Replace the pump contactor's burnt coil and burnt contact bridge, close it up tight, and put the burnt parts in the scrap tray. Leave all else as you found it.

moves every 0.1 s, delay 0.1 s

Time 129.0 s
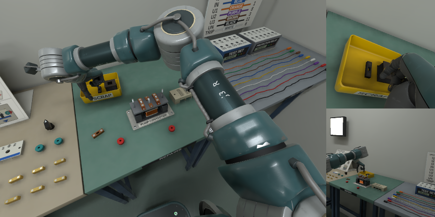C552 R426604348499600501507499600040t515509624i515584626m506543574r490541564l478539558e507537320

R512506447499530499500r500499501e485532499
R513506448499529499500l500500501e484531497
R512506448499527500500e482522494
R511508453500522500500e483513493
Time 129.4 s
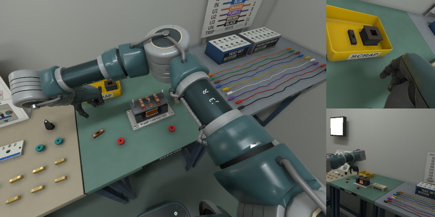C552 R433607324499600501553500585039t515509624i515584626m506543574r490540566l479539560e499548319

R509511460500517499500e486505493
R506515474499511499500e490506495
R503517486499506500500
R502512494499503500500
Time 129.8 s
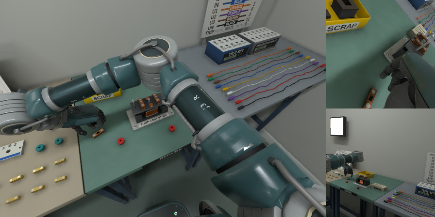C551 R436612311499600501570500572039t515509624i515584626m506543574r490540566l479539560e496551317

R501505498
hold
hold
R499505499t500502500i500499500
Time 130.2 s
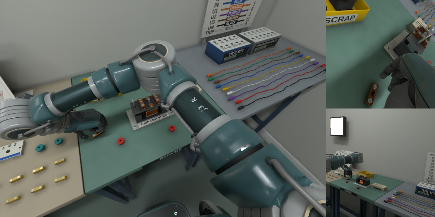C551 R436614310499600501571500570039t515509624i515584626m506543574r490540566l479539560e495552317

R499511498t500503500i500498500
R500512498t500510499i501491499m500500498r500500498l500501498
R500509499t500501500i501500500m500501500r500500501l501500500
R500505500t500498500i500502500m500500501r500500501
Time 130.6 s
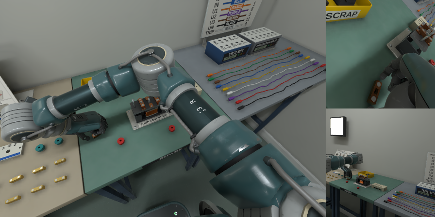C551 R436618310499600500571500570033t515514624i515580626m506543574r490540565l478539559e495554317

Rl500500501
Rt500497500
hold
Rt500503500i500498500
R501501499t500505500i500495500
R501501500t500505500
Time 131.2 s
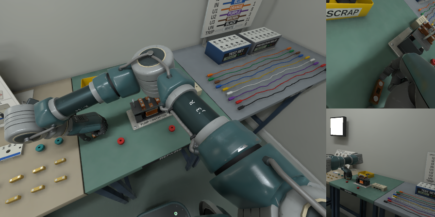C551 R436619310499600501571500570034t515513624i515581625m506543574r490540566l478539560e495554317

Rt500505500i500495500
Rt500504500i500495500
Rt500504500i500494500
Rt500504500
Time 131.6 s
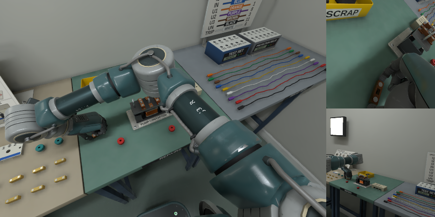C551 R436619311499600501571500570027t515517624i515576626m506543574r490540566l478539560e495554317

Rt500504500i500494500
Rt500499500i500493500
Rt500504499i501494499
Rt501512498i502487497m500500497r500500497l500500498
Rt502521496i503481495l501500497
Rt502521496i503481495m500500497r500500497
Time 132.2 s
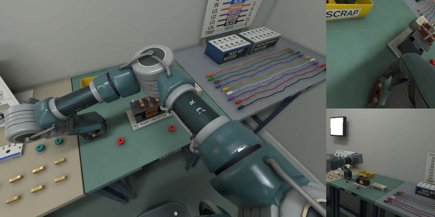C551 R436619311499600501571500570024t515519624i515573625m506543572r490540564l479539558e495554317

Rt501521495i502480495m500500497r500500497l501501497
Rm500500497r500500497
Rm500500497r500500497l500500498
Rt502520496m500500497r500500497l500500498
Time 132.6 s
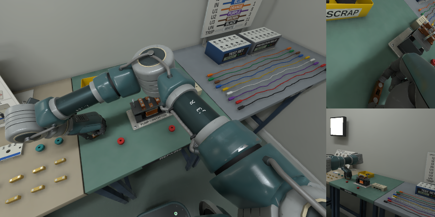C551 R436619311499600501571500570024t515519624i515572625m506543568r490540560l479540555e495554317

hold
R501500499m500500497r500501497l500501498
R501492499500499500500
R502482499500498500500
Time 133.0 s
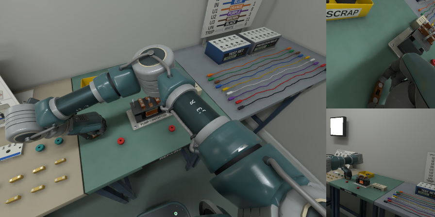C551 R436619310499600500571500571024t515519624i514572625m506543565r490541558l479541553e495554317

R508470503500493500500t502521495m500501498r499501499l500501499
R517464507500486500500
R529463514500478500500e542456513
R538466519500473500500m500501499r500502499e554441509
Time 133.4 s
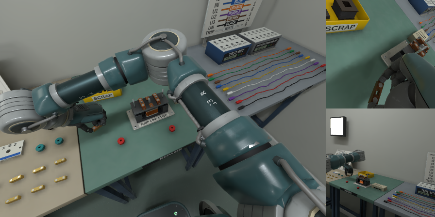C551 R443604314499600500556500583024t515519624i514572625m506544563r490542556l478542551e506541321

R542468520500469499500e564438503
R542469520500467499500e572455500
R541470520500466500500e581476500
R541471521499466500500e587497499
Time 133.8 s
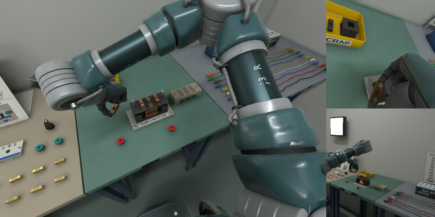C551 R458593322499600501518499598024t516519624i514572625m506545562r490543556l478542551e526523321

R543478522500467499500e589510494
R544488522500469499500e586518487
R540502520500474500500e573523484
R533515517501480500500e557524484
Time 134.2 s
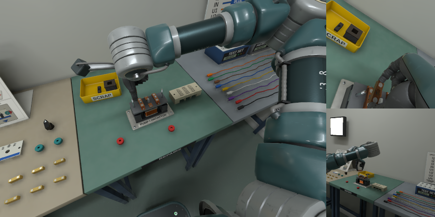C552 R476585332499600500472500596024t516519624i514572625m506545562r490543556l478542551e562525319

R520523510500487499500e534523491
R508523504500493499500e516517497
R501514500500497500500
R500505499t500521495
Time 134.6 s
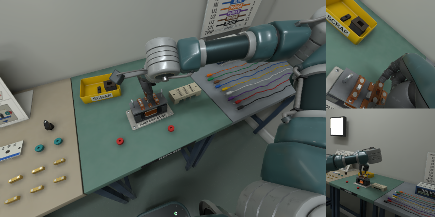C552 R483594336500600500456500590024t516519624i514572625m506545562r490543556l478542551e577534315

hold
hold
hold
R499501499
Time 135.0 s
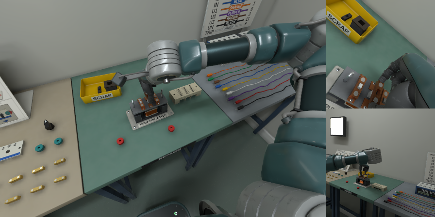C551 R484594336500600500456500590024t514519624i514573625m506545562r490543556l478542551e578535315

R499502498500499501500
R499503498
R500503499501500501500
R499504499
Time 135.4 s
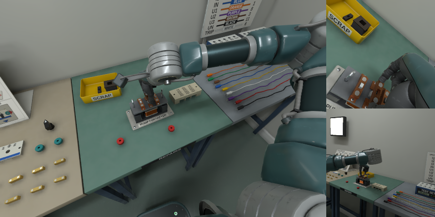C551 R483596336498600500455499589024t514519624i514573625m506545562r490543556l478542551e579536315

R499505499500500500500
R499505498
R499499499t503520496
hold
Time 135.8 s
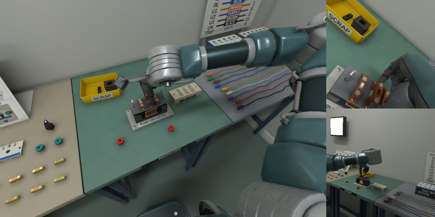C551 R483596336498600501455499589024t514520624i514573625m506545562r490543556l478542551e579536315

hold
R500500498
hold
hold
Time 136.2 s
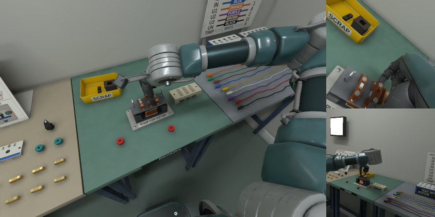C551 R483596336498600501455499589025t515519624i514572625m506545562r490543556l478542551e579536315

R499499498
R499498498501501499500
hold
R499501499
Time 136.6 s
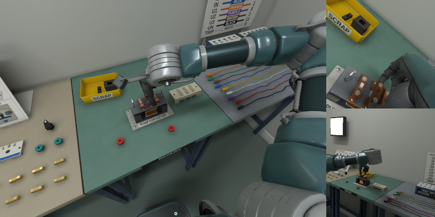C551 R483596336499600501456498590025t515519624i514572625m506545562r490543556l478542551e578536315

R499504499
R499505498
R499505498
R499505499
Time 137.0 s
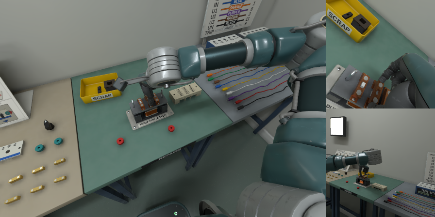C551 R483598336499600501456498590025t515519624i514572625m506545562r490543556l478542551e578537315

R499505499
R499505499
hold
R499499499
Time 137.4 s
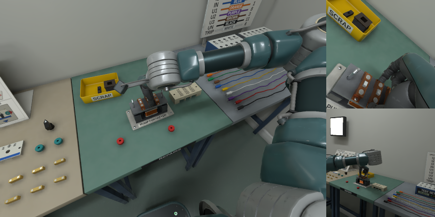C551 R483600336499600502456498590025t515519624i514572625m506545562r490543556l478542551e578538316

R500499499
hold
hold
R499500498
hold
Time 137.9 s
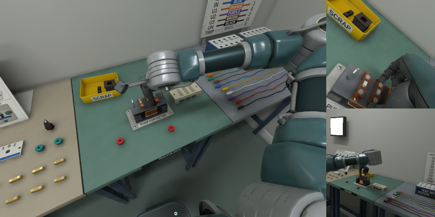C551 R483599336499600501456498590025t515519624i514572625m506545562r490543556l478542551e578538316

Rt501520496i503481496
Rt500510499i501491499
R500499499t500499500i499500500
R500499499i500501500
Rt500498500i500501500
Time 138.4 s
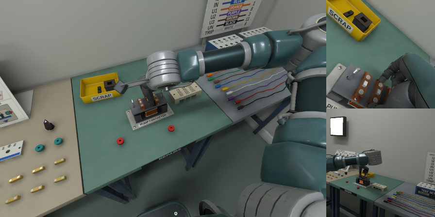C551 R483599336499600501456498590027t515518624i514574626m506545562r490543556l478542551e578538316

R499492499t500498500i500502500
R500483499t500497500i500503500
R504479502t500492500i500509500m500499505r500499502l500500502
R511481506t500488500i501513500m500499506r500498506l501498505
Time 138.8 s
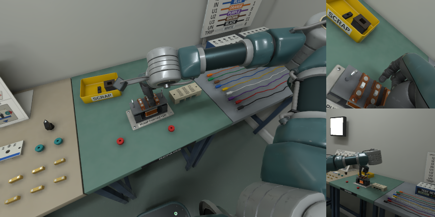C552 R484595336499600501456498590031t515515624i514577626m506545562r490543556l478542551e579536314

R522490513t500489500i501512500m500500506r500499504l500499503
R534501521m500500506r500497504l501498505
R541510525m500500505r500498504
R543513527m500499504
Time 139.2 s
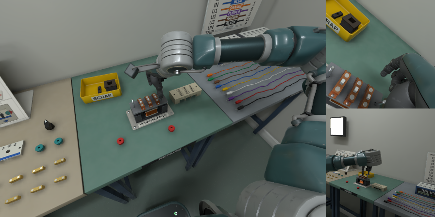C551 R495593344499600501456498590049t515503624i515591626m506544571r490540562l479539557e591540307

R543514527500500499500r500500502l500500502e528512476
R542514527r500500502
R540515526r500501501
R537517523r500501501
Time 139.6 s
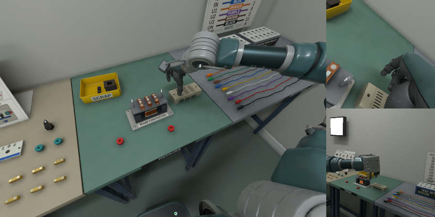C551 R510598354500600501456499590050t515502624i515591626m506543574r490539565l478539559e599544300

R527519517500500500500
R515520509
R505515503
R500506499
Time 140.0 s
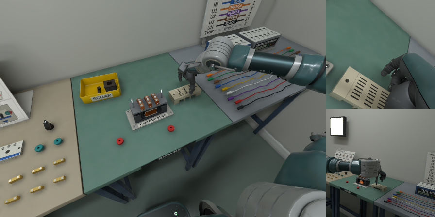C551 R522606362500600500456499590050t515502624i515591626m506543574r490540566l478539560e603548295

R499501498
hold
hold
R499504499t500502500i500499500
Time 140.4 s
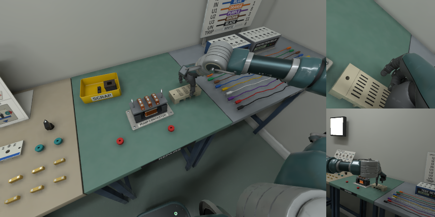C551 R523608363500600501456499590050t515502624i515591626m506543574r490540566l478539560e604549295

R499511498t500508500i500494500m500500499r500500499l501500499
R499515498t500502500i500499500m500500501r500500501l501500500
R500514498t500506500i500495500m500501500r499500500
R500509498t500498500i500501500m500500501r500500501
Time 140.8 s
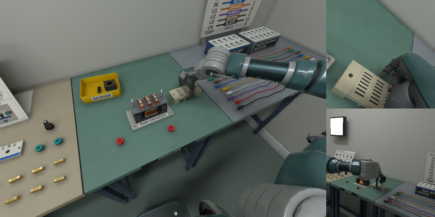C551 R523613362500600501456499590044t515507624i515588626m506543574r490540566l479539559e603550295

hold
R499500499
hold
Ri500501500
hold
Rt500503500i500498500
Rt500504500i500496500
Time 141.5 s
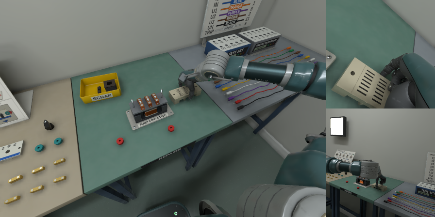C551 R523614362500600501456499590045t515506624i515588626m506543575r490540566l479539560e603550296

R499499499t500504500
Rt500504500i500496500
Rt500504500i500496500
Rt500504500i500496500
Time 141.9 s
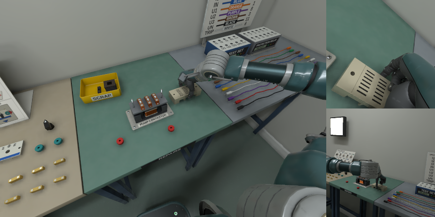C551 R523614362500600501456499590038t515510624i515583626m506543575r490540566l479539560e603550296

Rt500499500i500496500
Rt500503500
Rt501511499i501489499m500500497r500500497l500500498
Rt501520497i502483497l500500497
Rt501520497i502481497m500500497r500500497
R499499499t501522496i502479496m500500497r500500497l501500497
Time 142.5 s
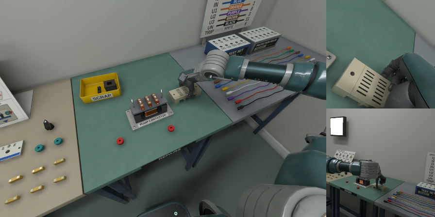C552 R523614362500600501456499590034t515513624i515580625m506543572r490540564l479539557e603550296

Rt501522497m500500497r500500497
R499497499m500500497r500500497l501501498
R499490499m500500497r500500497l500500498
R498479498
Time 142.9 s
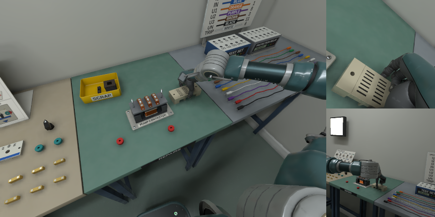C552 R523613362500600501456499590034t515513624i515580625m506543568r490540560l479540554e603550296

R495465496m500500497r500501497l500500498
R490454492e498486500
R484449488
R479449486m500501498r499501499l500501499
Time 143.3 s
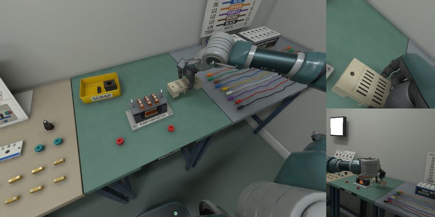C552 R520599361500600501456499590034t515513624i515580625m506543565r491541557l479540552e603547295

R475452484
R472456481
R466468476m500501499r500502499l500501499
R459480472e478480517
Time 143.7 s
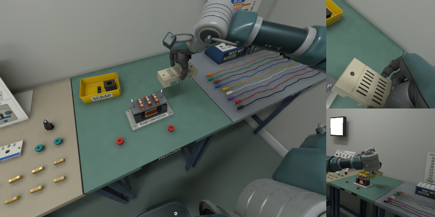C552 R508579352500600501456499590034t515513624i515580625m506545563r490542556l478541551e597538301

R455491470e472478519
R454498470
R459503472
R466505476500499500500
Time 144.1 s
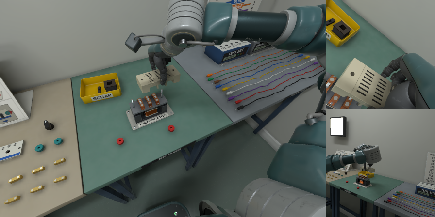C551 R491577341500600501456499590035t515513624i515580625m506545563r490543556l478542551e588531307

R478512484
R489515492
R496510497
R499503498
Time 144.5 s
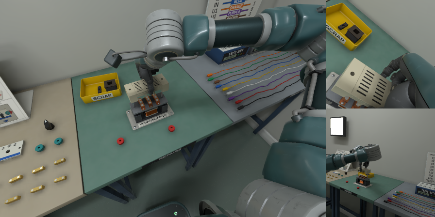C552 R484582336500600501455499589035t515513624i515580625m506545563r490543556l478542551e579529312

hold
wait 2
R499502499500501500500
R499504499
R499504498
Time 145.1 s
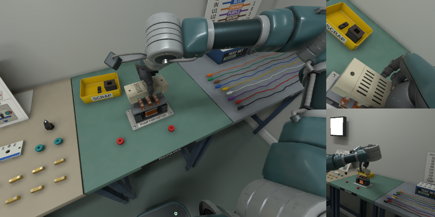C551 R483583336500600501456499590035t515513624i515580625m506545563r490543556l478542551e579530313

R500503498
R500503498
R500504499
R499504499
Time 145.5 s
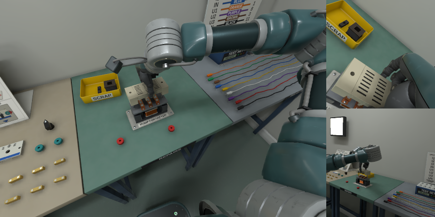C552 R484585336500600501456499590035t515513624i515580625m506545563r490543556l478542551e579531313

R499503499
R499501498
R499500498
hold
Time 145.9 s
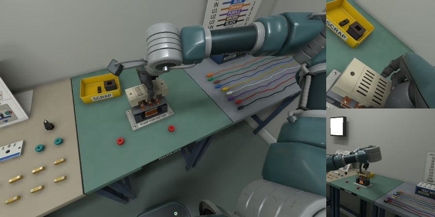C552 R484587336500600501456499590035t515513624i515580625m506545563r490543556l478542551e579532313

hold
R499506499
R499513499
R500518499e499506502
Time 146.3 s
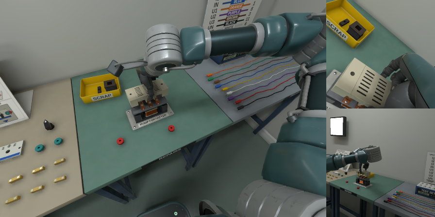C551 R483589336500600501456499590035t515513624i515580625m506545563r490543556l478542551e578533314

R500519498t503522497
R499515498
R499510498
R499504499
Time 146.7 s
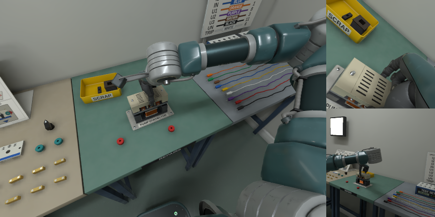C552 R484596336500600500455500590034t516513625i515580625m506545563r490543556l478542551e578535315

hold
R500501499
hold
Rt501521496
Rt500516498i501484498
Rt500506500i500495500
Rt500499500i500501500
R500500499i500501500
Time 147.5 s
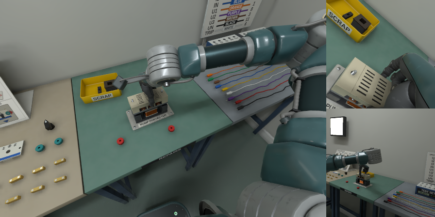C551 R484597336500600500455499589037t516511625i515582625m506545563r490543556l478542551e578536315

R500498499t500498500i500501500
R499490498t500498500i500502500
R500481498500501500500t500494500i500505500m500499502r500499501l500499501
R503475495500507500500i501506500m500499505r500499502
R508476490500513499500t500497500i501503500m500500506r500498506l500499504
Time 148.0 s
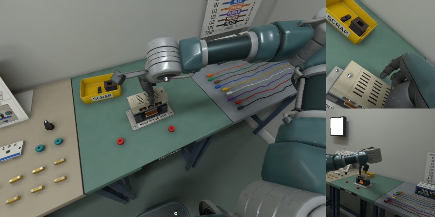C552 R484590335500600500459500591044t516506625i515587625m506544565r490542557l478541551e578533314

R515485483500520499500i500501500m500500506r500499504
R522497478500526500500t499500500m500500506l501499506e498489496
R524506477501530500500m500499505r500498503
R523510478500532500500r500498504l501499504
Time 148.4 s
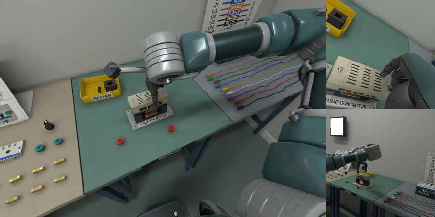C551 R491587329499600501487499599046t515505625i515588625m506544572r490541561l478540557e578529313

R520515480500532499500
R518520482500532499500r500500502e479499510
R515525484500532499500r500501501e475493509
R513528485500532500500r500501501e473490508
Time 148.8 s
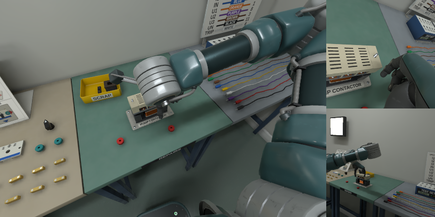C551 R500594322499600501533500594045t515505625i515588625m506544574r490539565l479539560e571527316

R513532486500531500500e472495508
R512535488500529500500e477508511
R508532492500521499500
R504524495500512499500
